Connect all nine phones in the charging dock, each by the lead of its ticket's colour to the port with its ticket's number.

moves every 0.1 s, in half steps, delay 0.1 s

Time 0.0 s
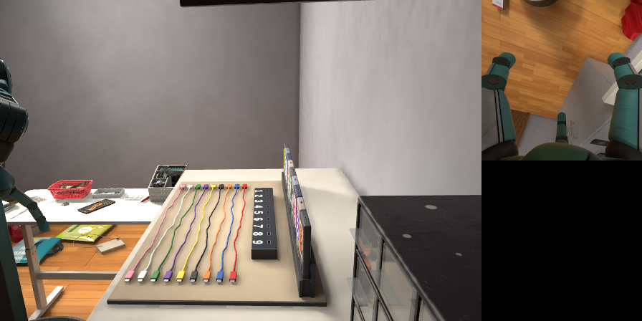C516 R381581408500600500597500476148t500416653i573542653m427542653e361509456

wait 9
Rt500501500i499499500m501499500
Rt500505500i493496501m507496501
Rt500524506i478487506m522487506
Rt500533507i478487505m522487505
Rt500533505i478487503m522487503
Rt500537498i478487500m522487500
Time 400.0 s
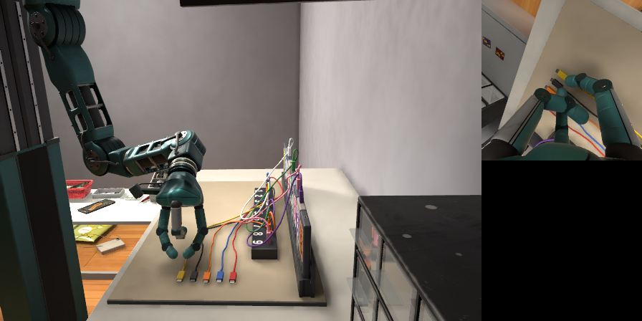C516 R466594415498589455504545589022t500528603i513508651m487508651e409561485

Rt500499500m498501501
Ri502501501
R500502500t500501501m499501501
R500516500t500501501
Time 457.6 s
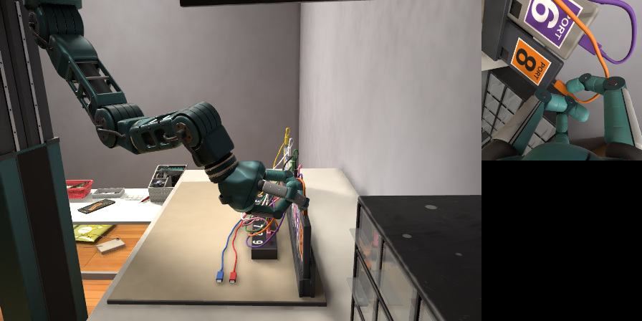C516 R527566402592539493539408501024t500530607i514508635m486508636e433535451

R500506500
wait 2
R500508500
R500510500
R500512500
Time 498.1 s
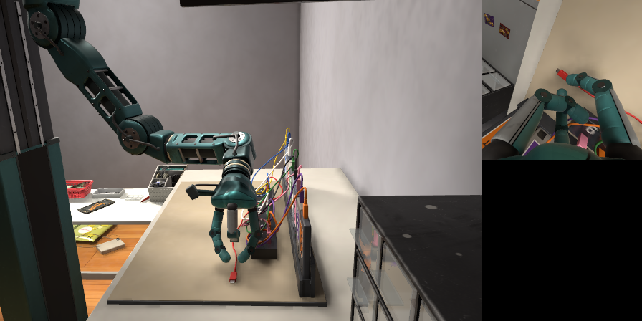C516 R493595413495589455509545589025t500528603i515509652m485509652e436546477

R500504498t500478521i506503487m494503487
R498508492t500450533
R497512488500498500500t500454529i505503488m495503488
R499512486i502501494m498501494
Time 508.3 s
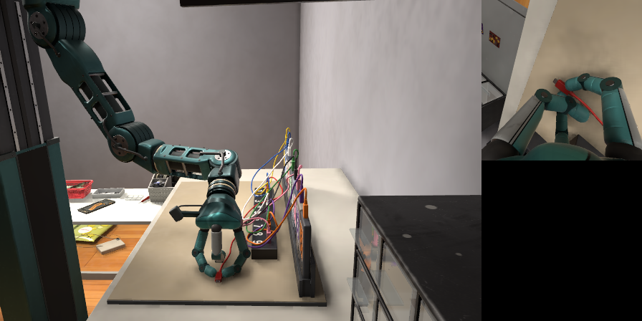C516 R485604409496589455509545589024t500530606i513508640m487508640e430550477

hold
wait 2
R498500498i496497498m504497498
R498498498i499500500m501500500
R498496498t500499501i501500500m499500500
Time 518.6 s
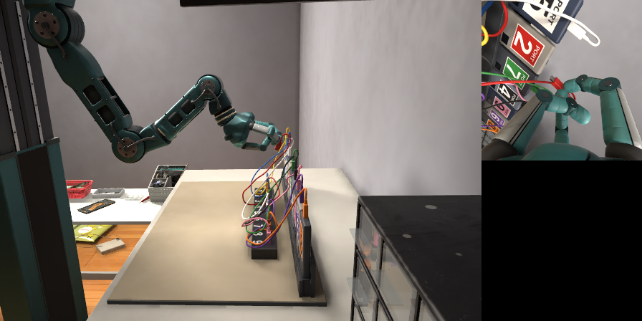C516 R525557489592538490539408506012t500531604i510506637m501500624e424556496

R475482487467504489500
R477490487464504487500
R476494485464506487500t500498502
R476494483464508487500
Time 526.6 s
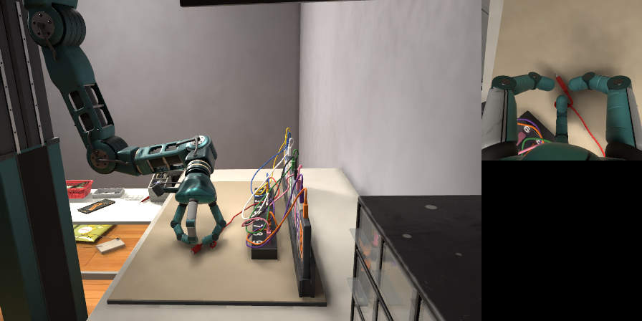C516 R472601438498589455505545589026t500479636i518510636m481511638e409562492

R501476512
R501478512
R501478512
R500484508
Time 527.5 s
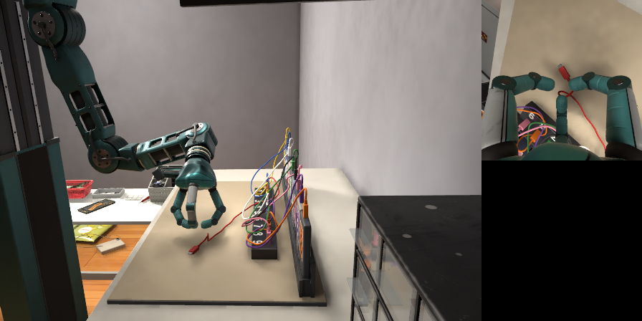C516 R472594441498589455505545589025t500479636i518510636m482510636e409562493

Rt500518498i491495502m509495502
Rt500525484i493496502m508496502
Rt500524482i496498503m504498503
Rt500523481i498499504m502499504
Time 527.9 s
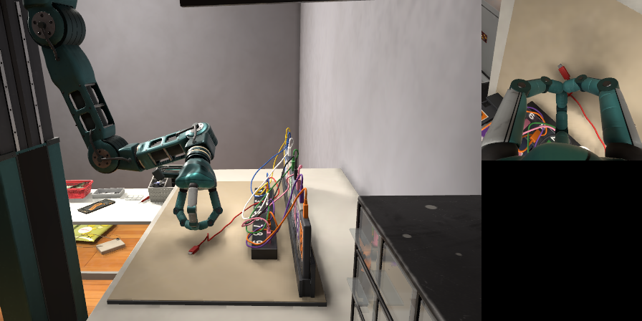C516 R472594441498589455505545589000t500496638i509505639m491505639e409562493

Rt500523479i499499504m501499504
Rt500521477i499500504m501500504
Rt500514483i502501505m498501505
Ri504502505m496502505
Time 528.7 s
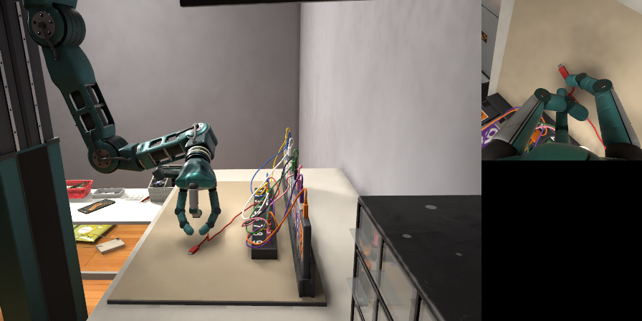C516 R472594441498589455505545589025t500530607i514508651m486508651e410562493

Rt500500498
Rt500500498
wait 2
R501506494500514500500t500477521i518511493m482510492
R499514488500528500500t500449532i513508486m487508485
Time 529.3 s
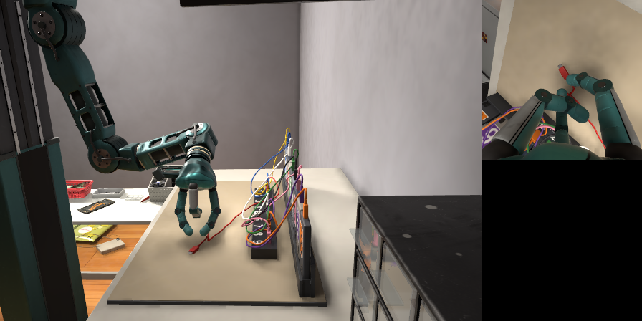C516 R472594441497589455505545589027t500529605i516509652m484509652e410562493

R499518484500536500500i510506486m490506485
R497518484500536500500i500500491m500500491
R497518484500536500500i494496496m506496496
R497518486500534500500t500503500i497498499m503499499
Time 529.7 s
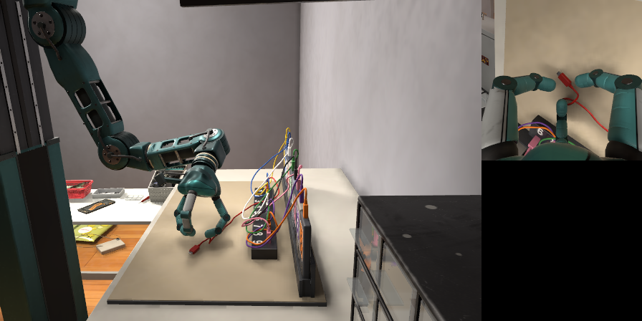C516 R471598438487589457527545585037t500480636i526515637m474515637e417559490

R498518490500522500500t500509497i497498497m507496496
R499520496t500499500i498499500m502499500
R500522500t500498499i497499499m502499499
R500520500t500503497i490494495m508495496
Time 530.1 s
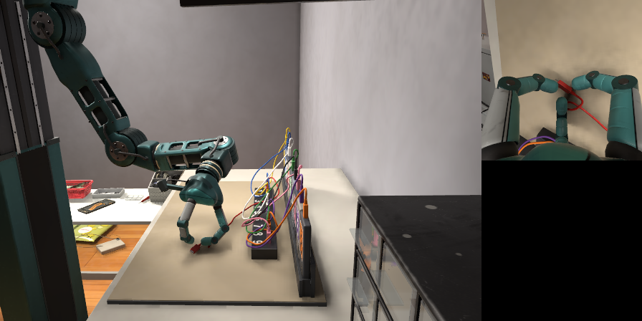C516 R470602436481589459538545581027t500483636i522513636m479512635e423556488

R500518500t500497501i499499501m501500501
R498516500t500499500i498499500m502499500
Rt500494502i503501503m499501503
Rt500496502m500500502
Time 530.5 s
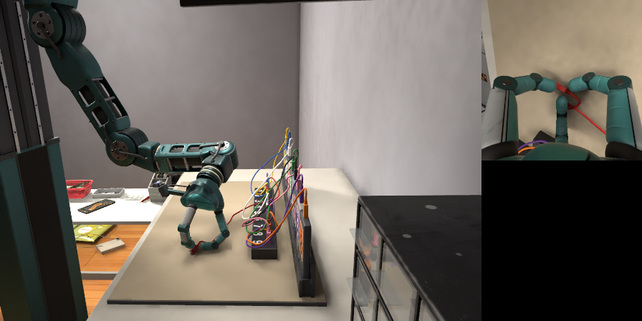C516 R471604436482589458538546581024t500481634i518510635m481511635e424556488

Rt500496503m500500502
R498506500t500497503m501500502
hold
hold
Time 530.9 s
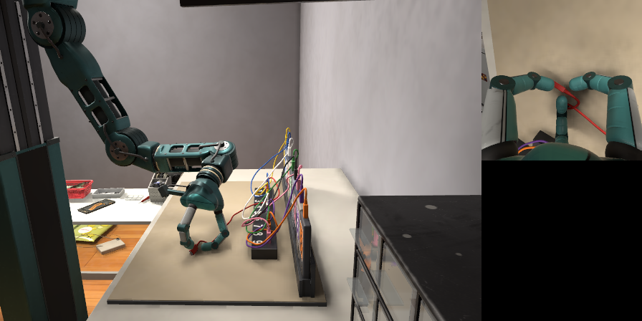C516 R471604437482589458538546581027t500478636i519511636m481511637e424556488

hold
R496498499t500499502
R496486499
R496478499
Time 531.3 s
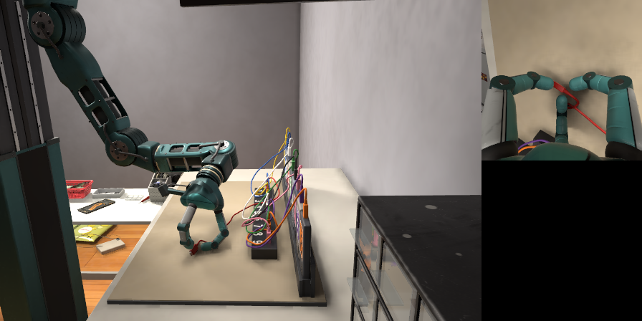C516 R470604437482589459538545581028t500477638i519511636m481511638e423556488

R498474500t500501499
R500472500m500500499
R502474500
R502484500t500501499
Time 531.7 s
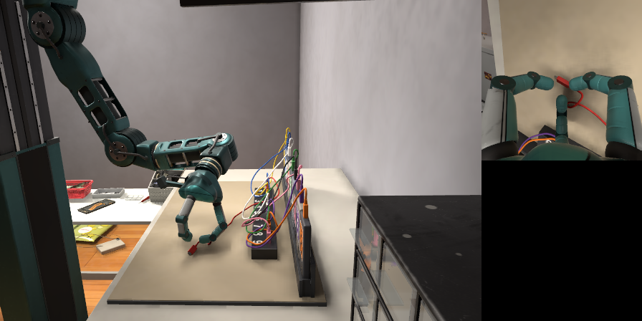C516 R470598436481589459537545581027t500478637i519511636m481511637e423556488

hold
hold
hold
hold
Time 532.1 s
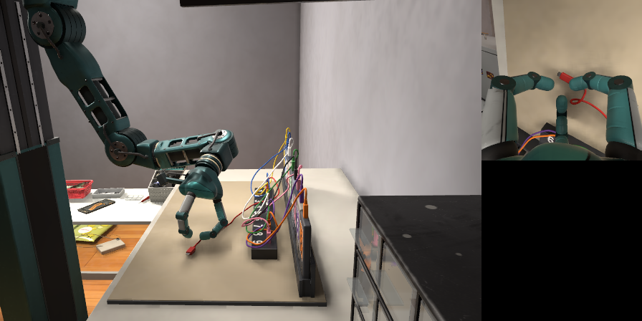C516 R470597436481589459537545581026t500478636i519511636m481511637e423556488

R495498495500492500500
R491498488500482500500
R488498484500476500500
R489500486500478500500
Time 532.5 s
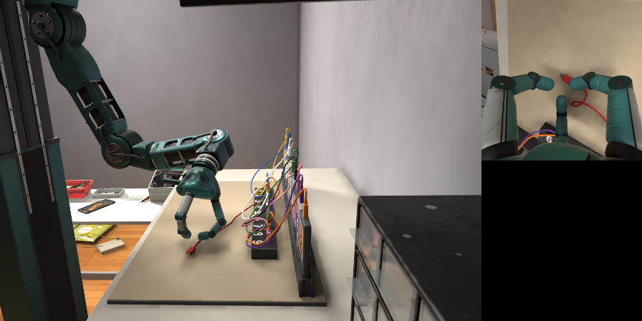C516 R469597435484589457531545584026t500478636i519511636m481511637e420557489

R492510491500486500500
R497520495
R500526498
R500528500
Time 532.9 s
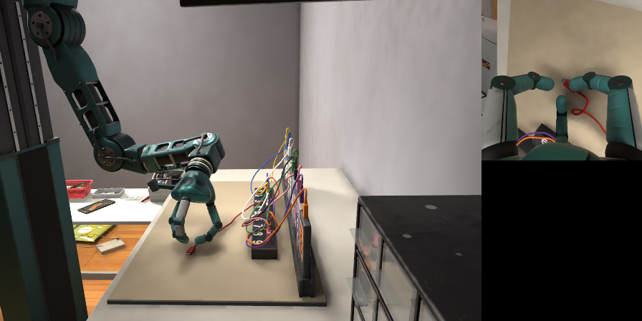C516 R468599433488589456524545586026t500478636i519511636m481511637e415559489

R500524502
R501518504
R501512506
R501508506
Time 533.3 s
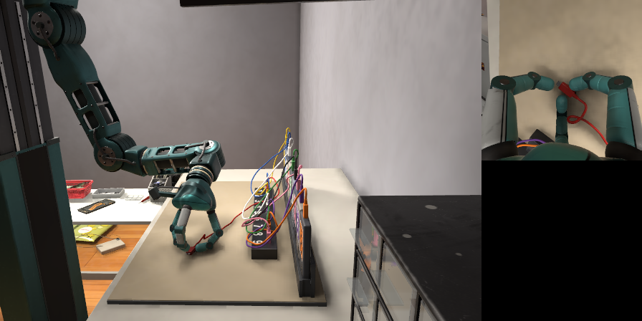C516 R468604433488589456524545586026t500478636i519511636m481511637e415560489

R502506508
R502506508
hold
hold
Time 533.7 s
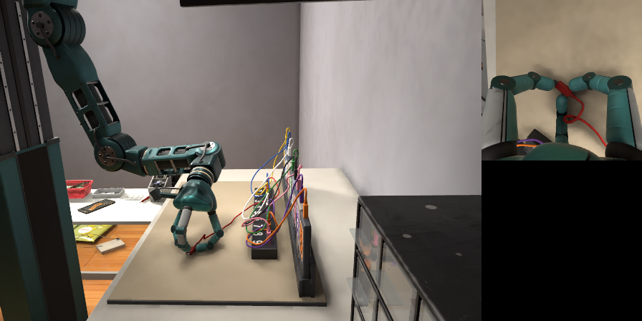C516 R468605435488589456524545586025t500478636i518510635m482510636e415559490

Ri501501501
Ri501501502m498501501
hold
R500500502500502500500
R500498502500504500500i502501502
R502498502m498501502
Ri502501501m499500500
R500502500i502501501
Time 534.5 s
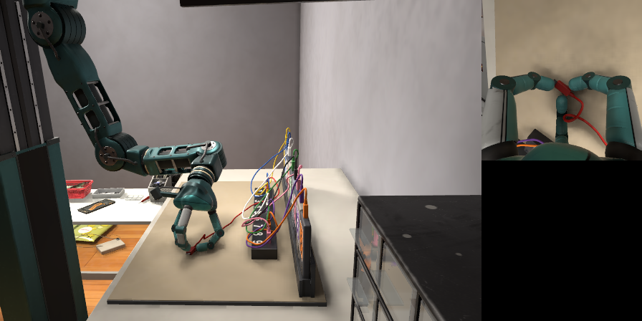C516 R469604435487589457525545586026t500479636i518511637m481511637e416559490

R500506500
R500506500
R500506500m501500500
hold
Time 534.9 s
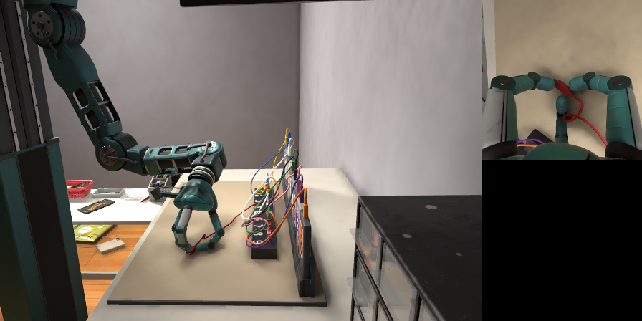C516 R469604435487589456525545585026t500479636i518511636m481511636e416559489

hold
Rt500505500i496498500m504498500
Rt500511500i491495500m509495500
Rt500502499i497498499m503498499
Rt500508494i489493492m511494492
Rt500512489i481489483m518489483
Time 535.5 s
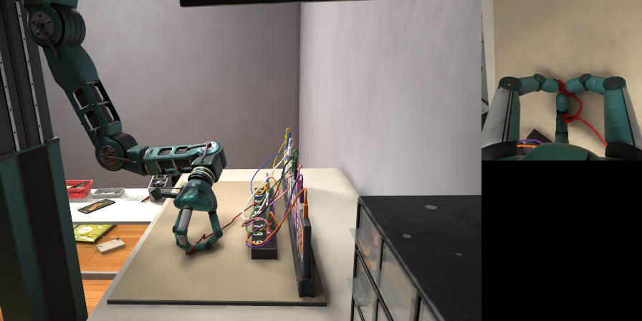C516 R468605435487589457525545586014t500486636i514508636m486508636e416559490

Rt500517487i476486477m524486477
Rt500511493m524486478
Rt500504500
Rt500499503
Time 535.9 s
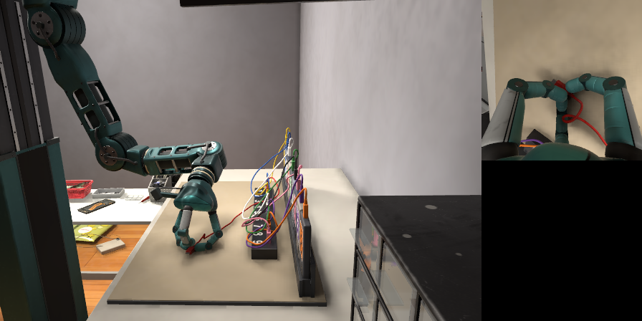C516 R469605435487589457525545586005t500500623i514508635m486508635e416559490

hold
Ri477487479m522487479
Rt500499501i478487480m522488480
Rt500499501i479488481m521488481
Rt500499501
Rt500499501m521488482
hold
Ri479488482
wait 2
Rm520488482
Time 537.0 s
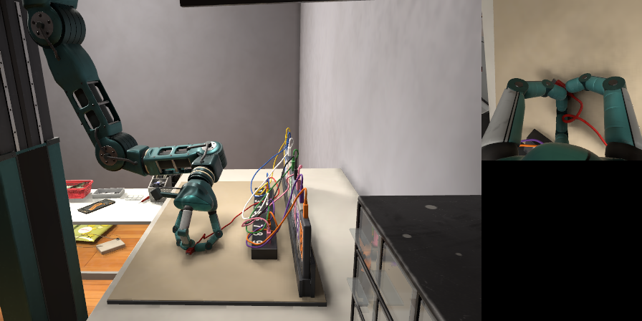C516 R469605435487589457525545586006t500498628i514508636m486508636e416559490

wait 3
Ri480488482
hold
Rt500499500
hold
hold
Rt500501499i479488480m521488480
Rt500502498i477487479m522487479
Ri477487478m523487478
hold
Rt500500501i477487479m522487479
hold
Ri478487479
Ri478487480m522488480
Rt500499500i479488481m521488481
hold
Rt500499501i480488482m520488482
Ri479488481
Rt500501500i478487480m521488480
Rt500501499
hold
Ri479488481m521488481
Rt500499500
Rt500499501m520488482
hold
Rt500501500m521488481
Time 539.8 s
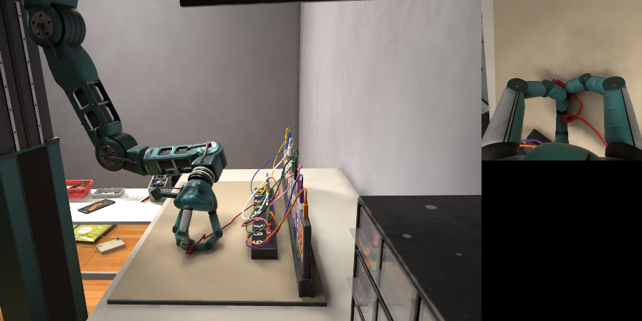C516 R469605435487589457525545586005t500499627i514508636m486508636e416559489

Rt500501499i478487480m521488480
hold
Ri479488481m521488481
Rt500499500
Rt500499501
hold
Rt500501500i478488480
Rt500517493
hold
Rt500516492
Rt500516487
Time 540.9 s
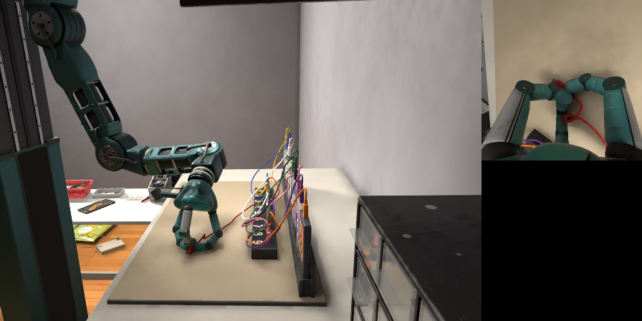C516 R469605435487589457525545586012t500511623i514508636m486508636e416559490

Rt500515486
hold
hold
hold
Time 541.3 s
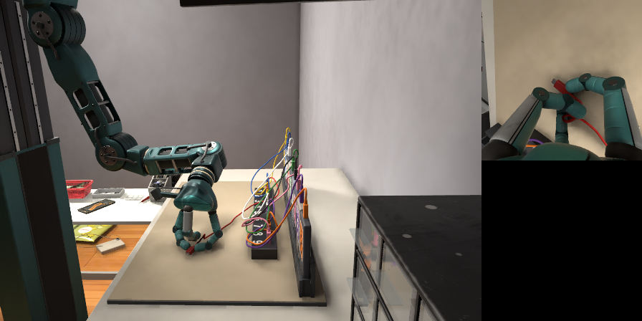C516 R469605435487589457525545586023t500528608i514508636m486508636e416559490

hold
hold
R503474503
R508446509499502494500
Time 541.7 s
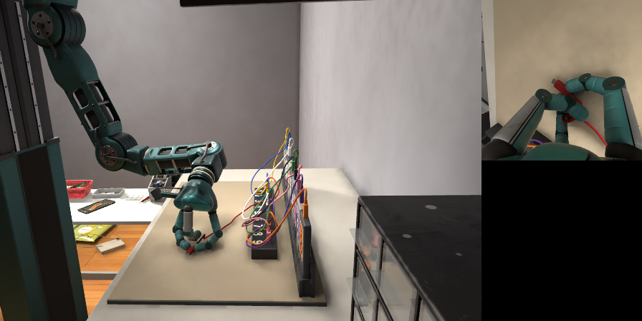C516 R469605435487589457525545586024t500529607i514508636m486508636e416559490

R514428515498502480500
R515434521499500467500
R514442526497500460500
R516450525499500455500
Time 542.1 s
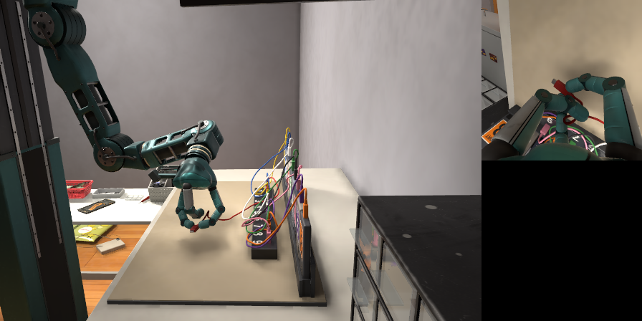C516 R472591439502590456533541585024t500530607i514508636m486508636e414560491

R518458525499500455500
R519462522499500455500
R518466525497500456500
R518466527499500455500
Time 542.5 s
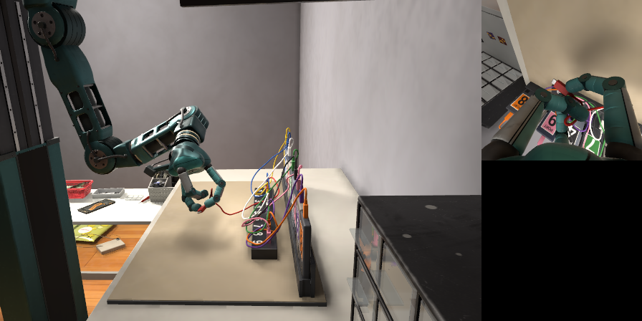C516 R476582444529584454544531584024t500530607i514508636m486508636e407562493

R520468526499500457500
R520468524499500457500
R520472524499500455500
R522472526499500455500
